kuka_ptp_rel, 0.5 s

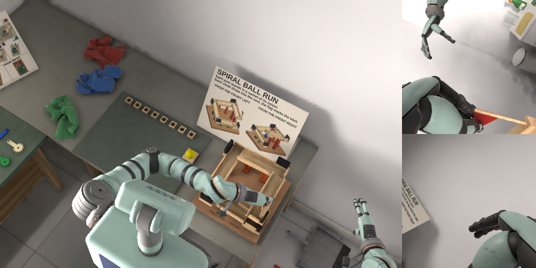R joints 1 68 35 101 126 -69 -13, 457 -463 1133, 50 29 -82, 71 41 58, 81, tips 13 -10 103, 18 89 104, 3 90 105. L joints 64 11 -58 109 42 -73 39, 403 -193 1012, 45 -26 -85, -21 90 -39, 0, tips 13 -34 104, 18 -44 106, 3 -46 106. Torso joints 265. Base. Camera -203 -299 2501, 42 25 -87, 53 -85 1

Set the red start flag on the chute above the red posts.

R: PTP_REL {A1 0.01, A2 -0.05, A3 0.02, A4 -0.14, A5 0.10, A6 -0.08, A7 -0.12}
L: PTP_REL {A1 3.63, A2 -3.48, A3 -0.53, A4 -3.91, A5 3.15, A6 -5.69, A7 1.32}
